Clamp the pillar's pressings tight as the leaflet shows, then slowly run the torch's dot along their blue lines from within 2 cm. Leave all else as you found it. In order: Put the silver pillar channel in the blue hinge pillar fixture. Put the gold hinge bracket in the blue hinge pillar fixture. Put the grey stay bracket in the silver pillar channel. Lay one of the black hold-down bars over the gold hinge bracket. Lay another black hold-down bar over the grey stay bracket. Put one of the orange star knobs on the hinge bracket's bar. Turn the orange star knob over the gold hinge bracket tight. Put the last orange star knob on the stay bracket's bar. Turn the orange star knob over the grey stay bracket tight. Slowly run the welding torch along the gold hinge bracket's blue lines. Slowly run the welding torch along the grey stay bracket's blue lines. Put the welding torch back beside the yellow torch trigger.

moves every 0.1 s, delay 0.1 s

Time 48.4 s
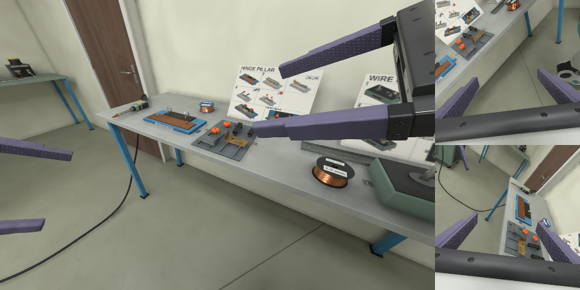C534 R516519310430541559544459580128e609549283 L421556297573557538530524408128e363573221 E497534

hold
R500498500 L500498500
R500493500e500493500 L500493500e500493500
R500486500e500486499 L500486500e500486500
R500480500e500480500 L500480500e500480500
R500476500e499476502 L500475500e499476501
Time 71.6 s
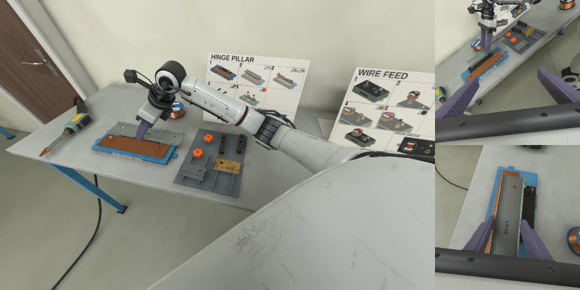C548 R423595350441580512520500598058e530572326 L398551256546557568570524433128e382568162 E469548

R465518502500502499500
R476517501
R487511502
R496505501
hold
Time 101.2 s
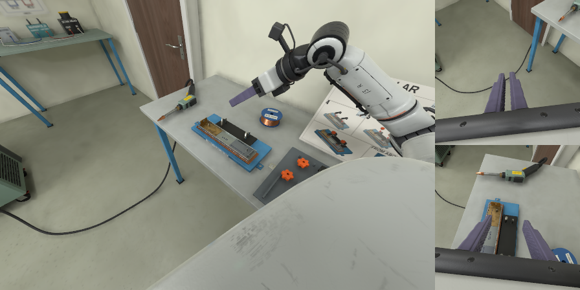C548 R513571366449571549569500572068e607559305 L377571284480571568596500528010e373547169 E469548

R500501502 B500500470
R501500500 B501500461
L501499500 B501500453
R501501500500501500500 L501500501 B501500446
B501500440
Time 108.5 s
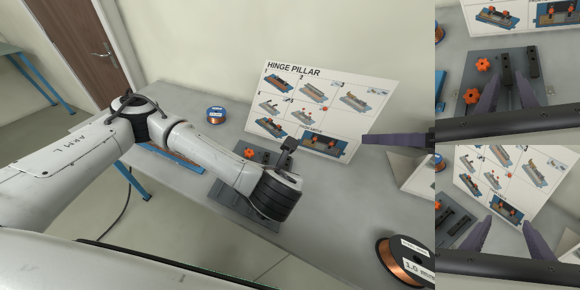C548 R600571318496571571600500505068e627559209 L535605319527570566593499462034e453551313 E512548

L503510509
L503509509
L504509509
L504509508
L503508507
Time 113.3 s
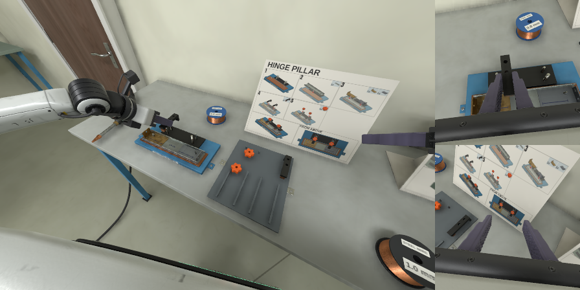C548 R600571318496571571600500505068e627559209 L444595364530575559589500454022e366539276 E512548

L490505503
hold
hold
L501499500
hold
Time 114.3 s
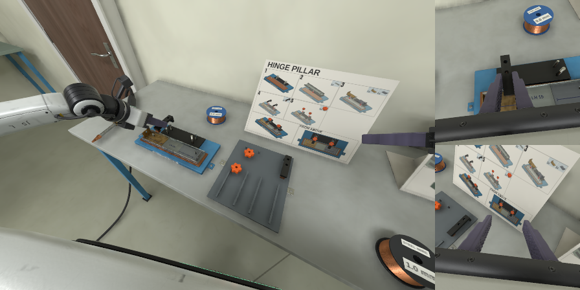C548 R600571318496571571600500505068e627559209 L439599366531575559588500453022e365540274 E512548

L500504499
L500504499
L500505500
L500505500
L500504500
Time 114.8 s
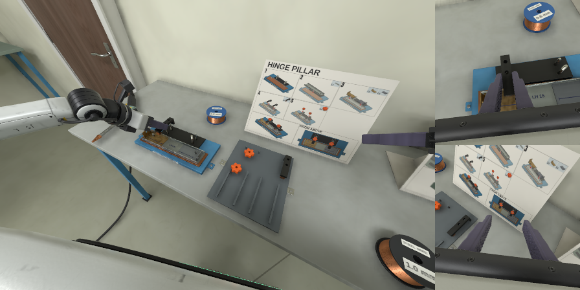C548 R600571318496571571600500505068e627559209 L439602366531575559589500453022e365541274 E512548

L500504500
L500505500
L500505499
L500504499
L500504500
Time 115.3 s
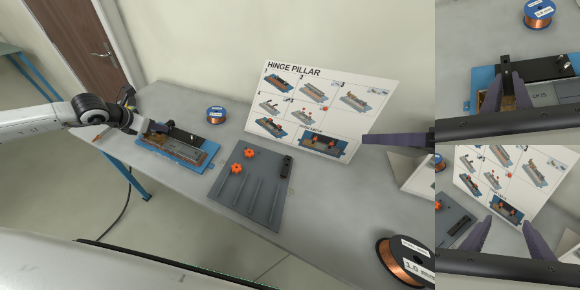C548 R600571318496571571600500505068e627559209 L439605366531575559588500453022e366541274 E512548

L500505500
L500504500
L500504500
L500504499
L500503499
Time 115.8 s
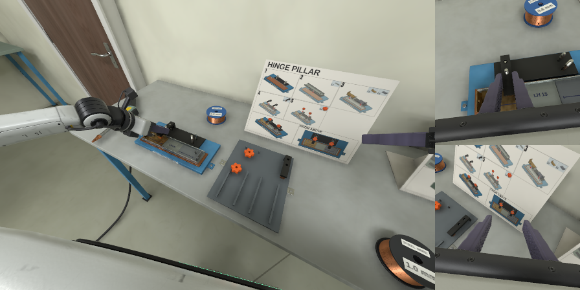C548 R600571318496571571600500505068e627559209 L439607366531575559589500453022e366542274 E512548

hold
hold
hold
L500500500500500500511
hold
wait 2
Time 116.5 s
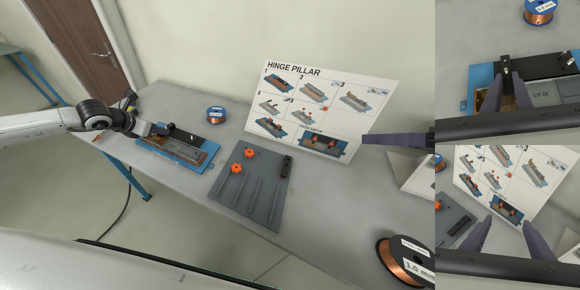C548 R600571318496571571600500505068e627559209 L439608366531575559589500453022e366542274 E512548

hold
hold
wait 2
L498489496
L497478493
L499474490
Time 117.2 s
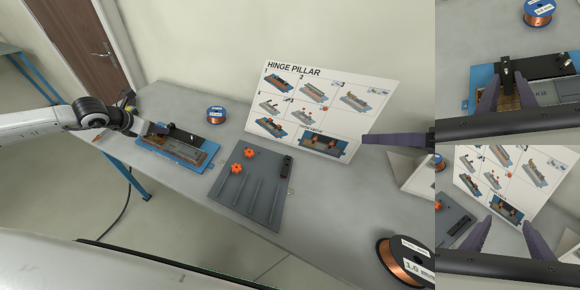C548 R600571318496571570600500505068e627559209 L439604365531574559588500453033e365542273 E512548

L506475488
L521481486500500500500e501494505
L536489484e507495517
L544496484501500500500
L546499484
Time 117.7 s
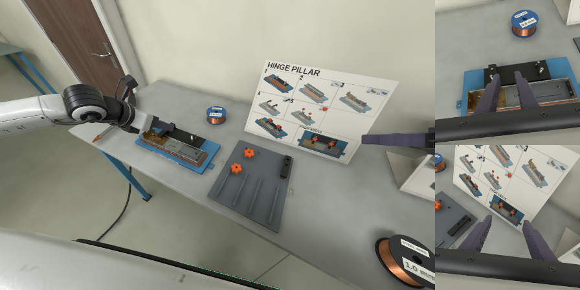C548 R600571318496571571600500505068e627559209 L450595357531574559589500454033e366539274 E512548

L547499483501500499500
L547500483
L547500483501500499500e530502535
L547500483e533500535
L547500483501500499500e538503534
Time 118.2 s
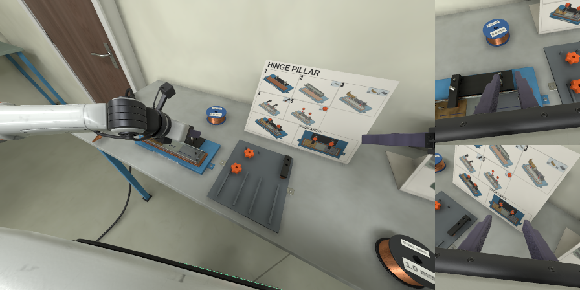C548 R600571318497571570600500505068e627559209 L476594348532573561589500454033e378541292 E512548

L547500482e544503533
L546500481501500500500
L545500481
L546499480501500499500
L546500480e554504517
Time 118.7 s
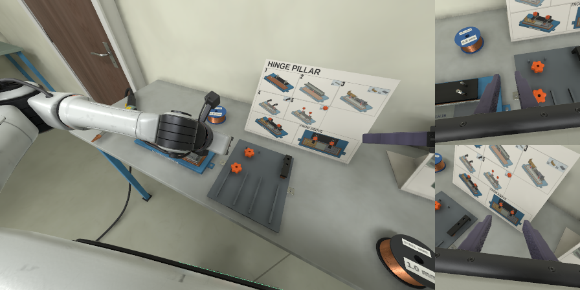C548 R600570318497571570600500505068e628558209 L502594337532571562589500454033e404542310 E512548

L545500479501501499500e555502512
L545500479e554502508
L545500479501500499500
L545499479
L544502478
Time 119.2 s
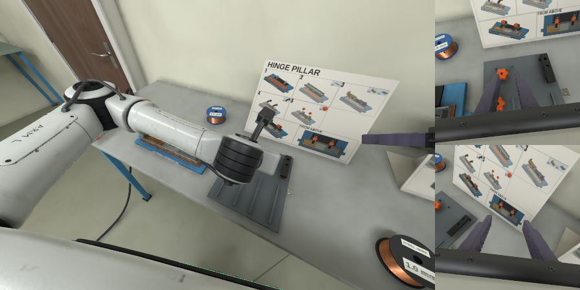C548 R600571318497571570600500505068e627559209 L525594327533570564589500454033e435544316 E512548

L543506478501501499500
L540514481
L534520485501500499500
L525520489
L516515493
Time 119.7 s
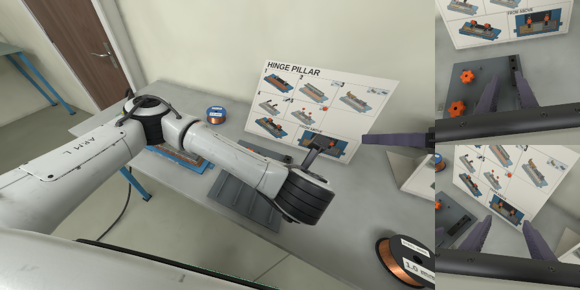C548 R600571318497571570600500505068e627559209 L549601315533569565589500454033e460550311 E512548

L507508497
L502503499
hold
hold
L501505505e499497501
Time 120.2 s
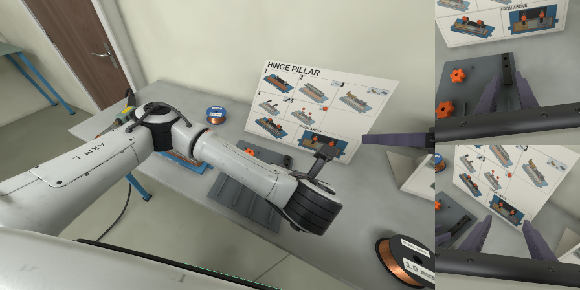C548 R600571318496571571600500505068e627559209 L552604314534568565589500454033e465552309 E512548

L503510510501501500500e498499501
L504511511
L504510509
L505509508
L504509508
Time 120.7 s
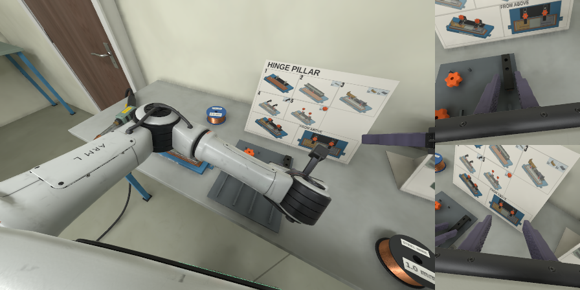C548 R600571318496571571600500505068e627559209 L554609319534568565588500453033e464553309 E512548

L504508508
L504507508
L503504504
hold
hold
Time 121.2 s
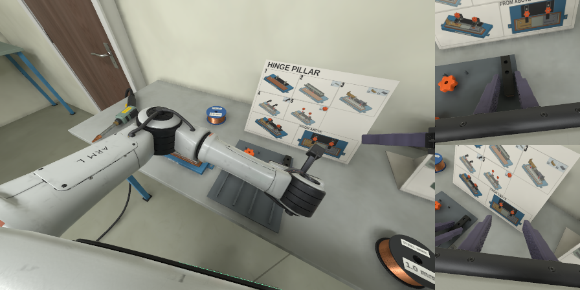C548 R600571318496571571600500505068e627559209 L556613322534568565588500453033e465555308 E512548

L500500500500500500468
hold
hold
hold
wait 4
L500492500
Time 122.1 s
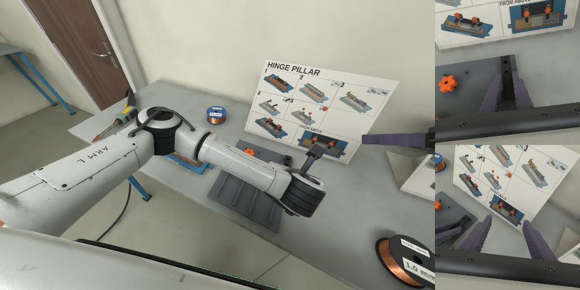C548 R600571318496571571600500505068e627559209 L556613322534568565588500453022e465555308 E512548

L500483500
L500477500500500500500
L500476500
L500480500
L500486500
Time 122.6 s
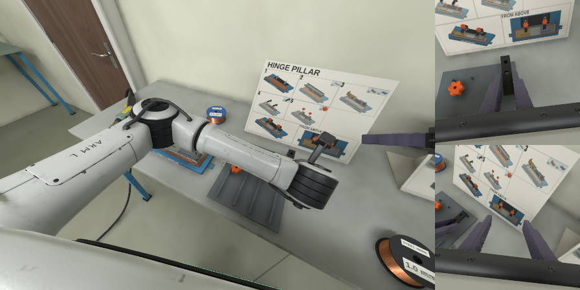C548 R600571318496571571600500505068e627559209 L556603322534568565588500453022e464550309 E512548

L500492500
hold
hold
hold
L490491503
L478482507
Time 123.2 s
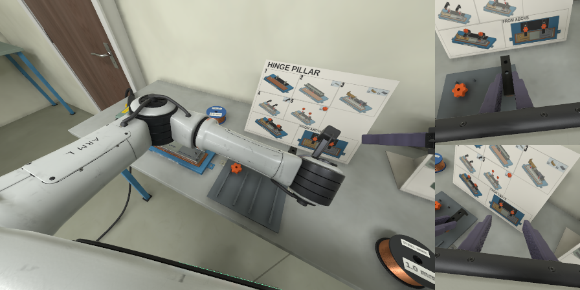C548 R600571318496571571600500505068e627559209 L556600322534568565588500453022e464549310 E512548

L465480511499500500500
L456483514
L452490516
L450497517499499501500e448494506
L449499517e445494502
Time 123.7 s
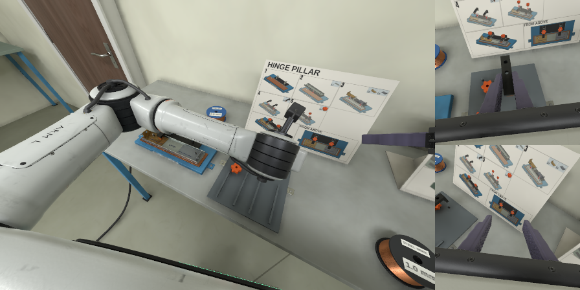C548 R600571318496571571600500505068e627559209 L536592329535569564588500453022e443544315 E512548

L449500517e445495497
L449501517499500501500
L449500518
L450500518499499501500
L450500518
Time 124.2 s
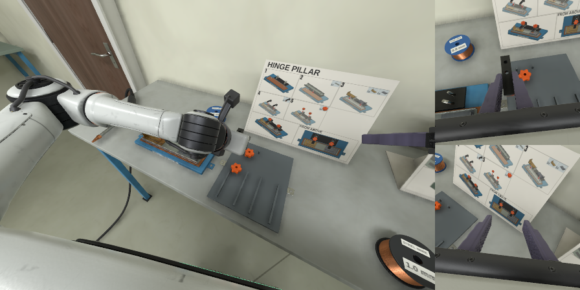C548 R600571318496571571600500505068e627559209 L507591338534570563588499453022e411542312 E512548

L450500518e449494473
L450501518499500501500
L451506516
L455510513500499501500
L465512508
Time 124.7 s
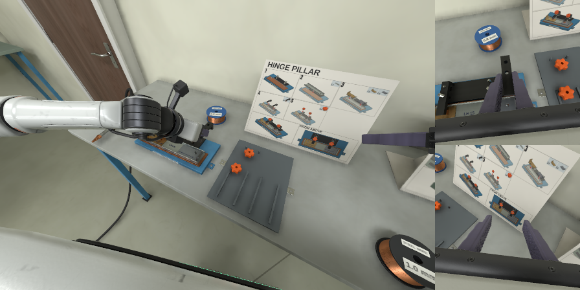C548 R600571318496571571600500505068e627559209 L482592348533572561588500453022e383541296 E512548

L477510505
L488505502
hold
hold
hold
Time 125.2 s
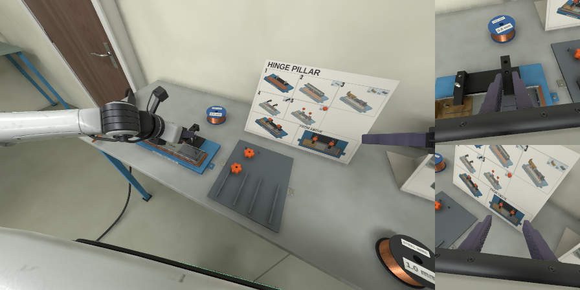C548 R600571318496571571600500505068e627559209 L468597351532572562589500454022e375542288 E512548

hold
L500500500
L500502501
L500504501499500500500
L500505500
L500505499
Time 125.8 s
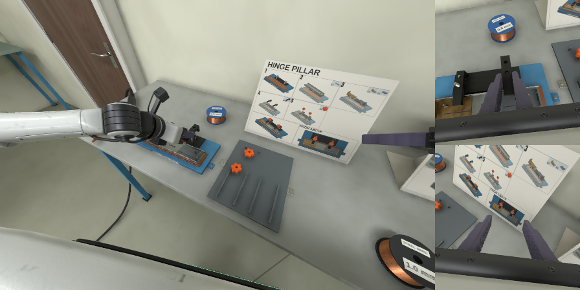C548 R600571318496571571600500505068e627559209 L468598351531573561589500454022e375542288 E512548

L500505499
L500505500
L500505500
L500504500
L500504500
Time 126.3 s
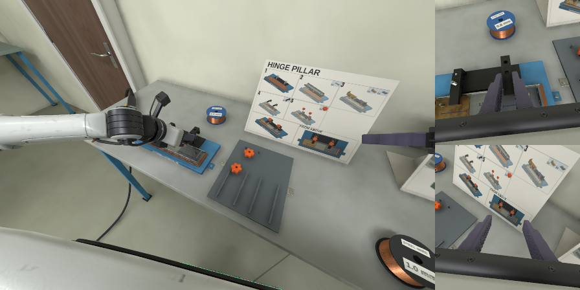C548 R600571318496571571600500505068e627559209 L468601351531573561589500454022e375544288 E512548

L500505500
L500505500
L500505500e499498500
L500505500
L500504500
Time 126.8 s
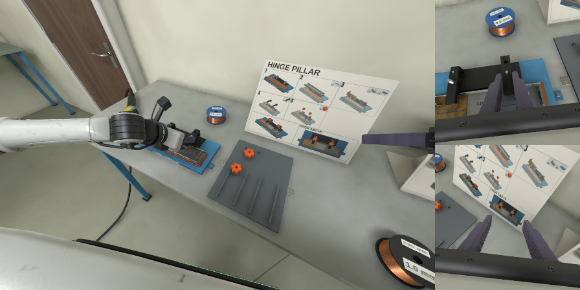C548 R600571318496571570600500505068e627559209 L468604351531573561589500454022e376544289 E512548

L500505500
L500506501
L500504500
L500503500
L500503500
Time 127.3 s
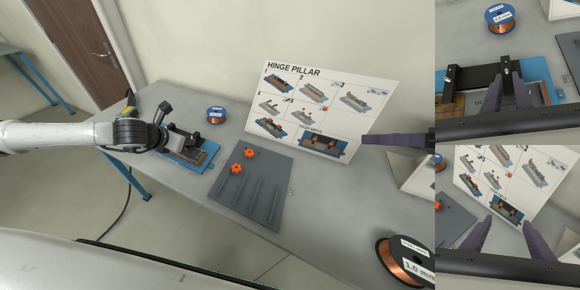C548 R600571318496571571600500505068e627559209 L468607351531573561589500454022e376545289 E512548

hold
hold
L500501500500500500511
hold
hold
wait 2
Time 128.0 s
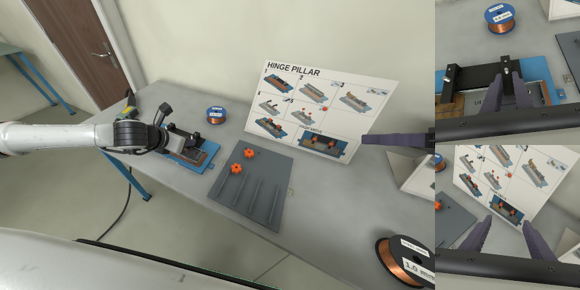C548 R600571318496571571600500505068e627559209 L468608351532572561589500454025e376546289 E512548

hold
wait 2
L498488496
L497477492499501500518
L500473489498502502500
L507475487496502504500
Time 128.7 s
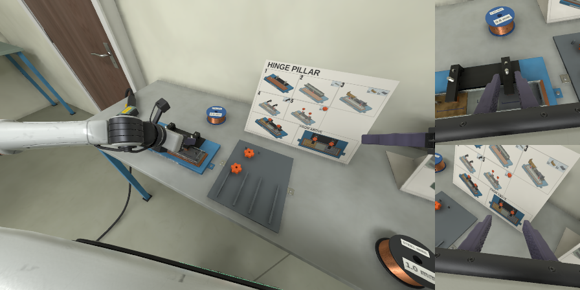C548 R600571318496571571600500505068e627559209 L468605350532572561589500454033e374544287 E512548

L524484484492505509500e524485529
Re500501500 L538493480487509514500e545481544
L544499477484511516500e557481546
L546502476483512516500e565483541
L546503475483513515500
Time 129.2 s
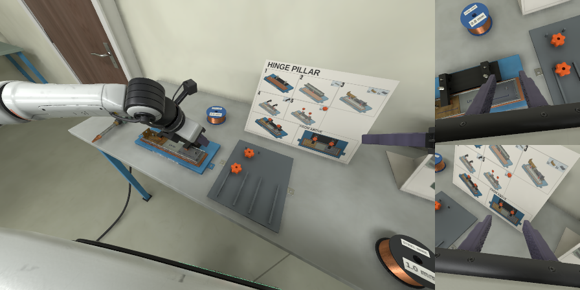C548 R600571318497571570600500505068e627559209 L479595341525586546583506444051e392535303 E512548

L546503475483513514500
L544508476483512512500
L540513478484512510500
L530514483487509507500
L519511489492506504500
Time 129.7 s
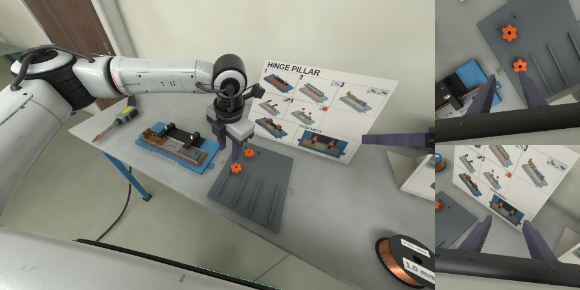C548 R600571318497571570600500505068e627559209 L506600326504600508563503422051e428532316 E512548

L509506494
L503502499500501500500
L500500501500500500500
hold
L500501500
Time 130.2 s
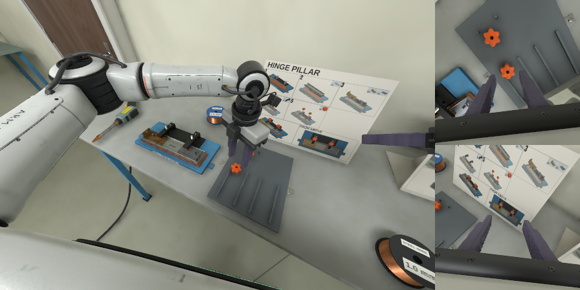C548 R600571318496571571600500505068e627559209 L512603323500600500558500419051e437534316 E512548

L500507500
L500514500
L500516500500499500500
L500514499
L500513500
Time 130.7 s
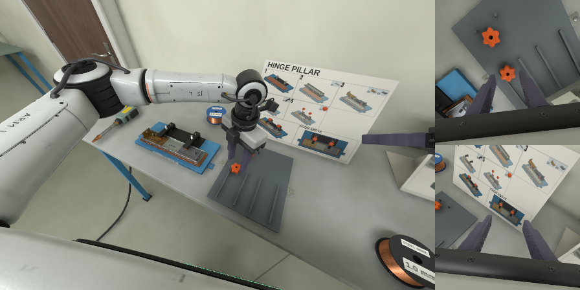C548 R600571318496571571600500505068e627559209 L512607323500600500559500419051e437537316 E512548

L500514500
L500513500
L500511500
L500506500
L500502500
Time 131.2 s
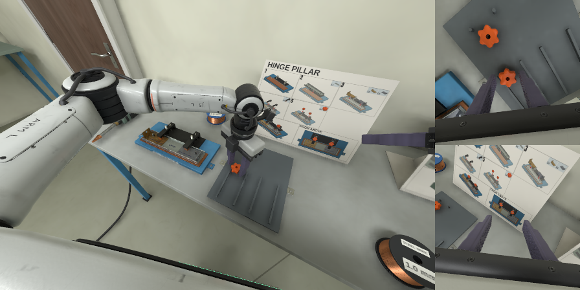C548 R600571318496571571600500505068e627559209 L512614323500600500559500419051e437540316 E512548

hold
L500500500500500500460
L500500500500500500460
L500500500500500500460
hold
L500500500500500500460
L500500500500500500490
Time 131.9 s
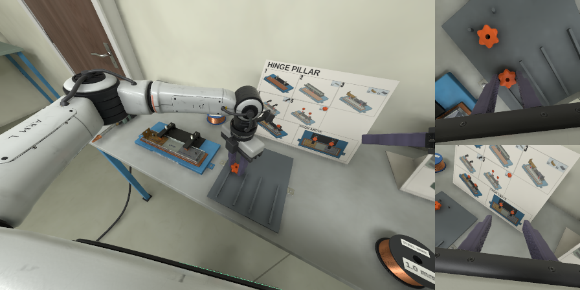C548 R600571318496571571600500505068e627559209 L512615323500600500559500419037e437541316 E512548

L500500500500500500490
L500500500500500500490
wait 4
L500491500
L500482500
L500478500
L499478500
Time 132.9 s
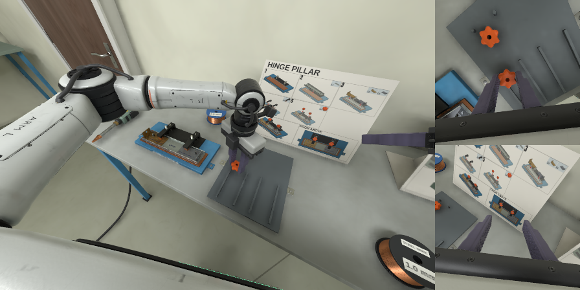C548 R600571318496571571600500505068e627559209 L512610323500600500559500419037e437539316 E512548

L500481500
L500486500
L500493500
hold
hold
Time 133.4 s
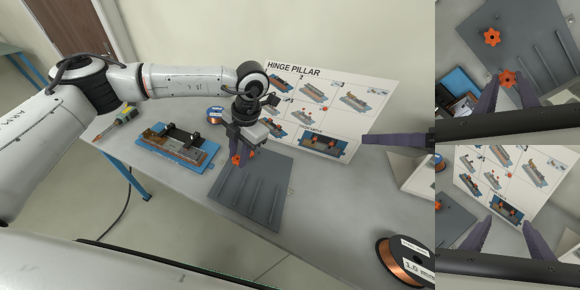C548 R600571318496571571600500505068e627559209 L512602323500600500559500419037e437534316 E512548

hold
L493492505500491500500
L484483510500481500500
L477480514500473500500
L472482517500467500500
L471488519500465500500
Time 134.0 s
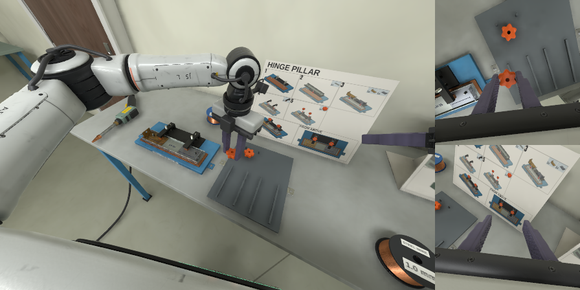C548 R600571318496571571600500505068e627559209 L505597327500600500578500437037e431532316 E512548

L471494518499465500500
L471497518499465501500e479495496
L471499519500465501500e479495495
L471500519501465501500
L471500518500464500500
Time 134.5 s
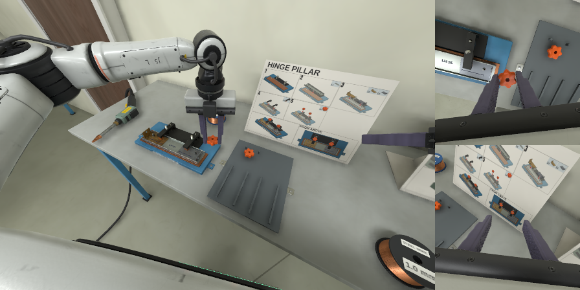C548 R600571318496571571600500505068e627559209 L489593337500600500600500501037e418529314 E512548

L471500518500464500500
L471500519500465501500
L471500519500465501500
L471500519500465500500
L470500519501465500500
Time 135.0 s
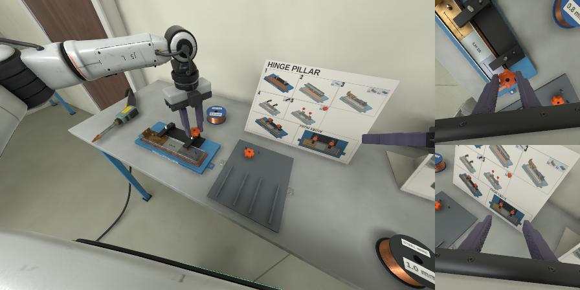C548 R600570318496571571600500505068e627559209 L473593348500600500576500565037e407529311 E512548

L471500519500465500500
L472500518500465500500
L471501518500464501500
L471502518500464501500
L471503518500465500500e493497496
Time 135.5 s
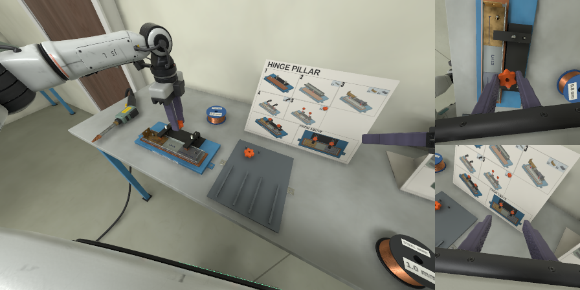C548 R600570318496571571600500505068e627559209 L457593358500600500517500599037e401530308 E512548

L472507518501466500500
L474510517501469501500
L479511513500476501500
L486508509500483500500
L493504505500491500500
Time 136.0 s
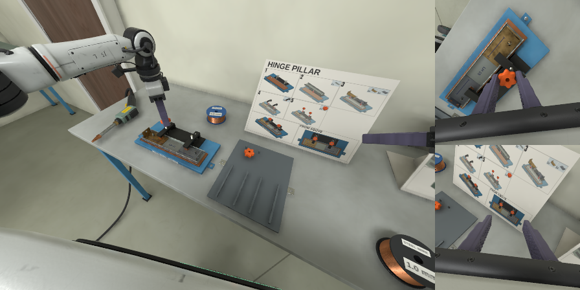C548 R600570318496571571600500505068e628559209 L442597367500600500458500591037e398530306 E512548

hold
hold
hold
L501501499
L501502499
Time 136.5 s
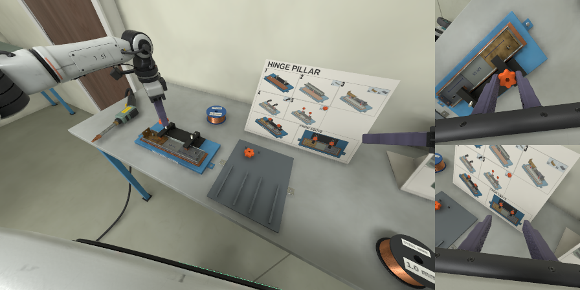C548 R600570318496571571600500505068e628559209 L440598369500600500451500587037e398531307 E512548

L500503500
L500504500
L501504500
L501504500
L500503500
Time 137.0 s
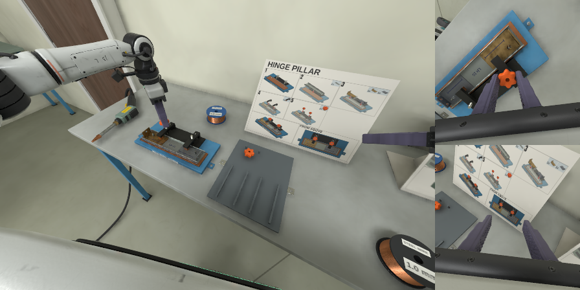C548 R600570318496571571600500505068e628559209 L440600368500600500451500587037e398531307 E512548

L500503500
L500504500
L500504500
L500503500
L501503499
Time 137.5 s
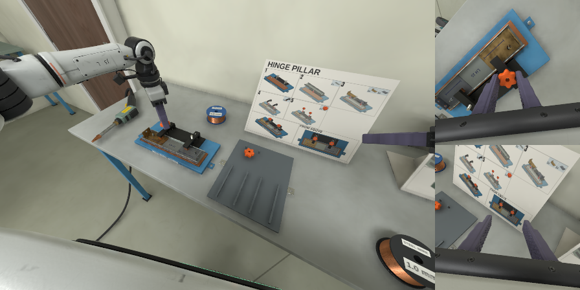C548 R600570318496571571600500505068e628559209 L440602368500600500451500587037e398532307 E512548

L501502500
L500500500
hold
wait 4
L501500500500503500500
L501500500500522500500
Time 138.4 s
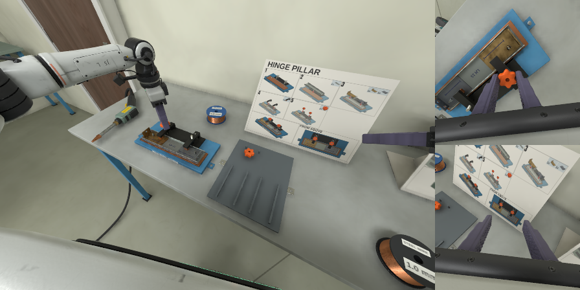C548 R600570318496571571600500505068e628559209 L440602368500600500451500587037e398533307 E512548

L501500500500543499500
L501500500500551499500
L501500500500552500500
L501500500500552500500
L501500500500552500500
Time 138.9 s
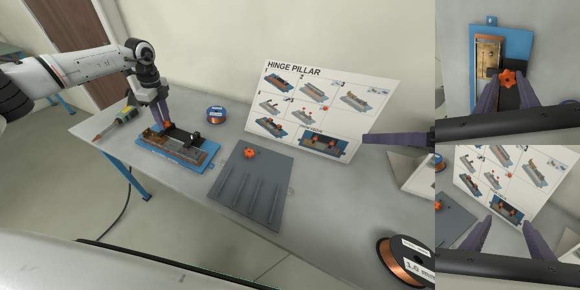C548 R600570318496571571600500505068e628559209 L440602368500600500522500597037e398533307 E512548

L501500500500552500500
L501500500500552500500
L501500500500552500500
L501500500500552500500e499499499
L501500500500552500500
